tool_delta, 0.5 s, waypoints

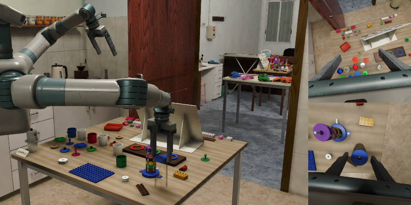R 36 564 1359, 0 100 0, 75 0 -66, 78. L -275 149 1912, 33 87 37, 75 0 -66, 128. Base. Camera 710, 0 23 97, 100 -1 0

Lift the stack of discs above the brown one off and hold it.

R539428439500500500500 L500500500 B500500500
